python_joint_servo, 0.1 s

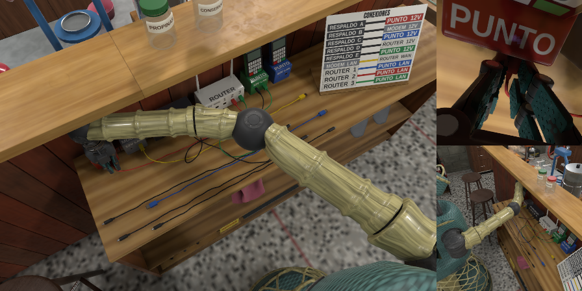R joints 92 -8 84 47 -83 -87 61, 879 264 48, -2 1 -100, -11 -99 -1, 14. Torso joints 525. Base. Camera 293 189 958, 40 -26 -88, -59 -81 -3
arm.servo_j([1.598, -0.147, 1.470, 0.814, -1.454, -1.518, 1.067])
arm.gripper.move(0.014)
torso.move(0.525)
base.move(0.000, 0.000, 0.000)

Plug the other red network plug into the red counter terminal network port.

arm.servo_j([1.598, -0.154, 1.466, 0.790, -1.460, -1.509, 1.051])
arm.gripper.move(0.000)
base.move(0.000, 0.000, -0.001)
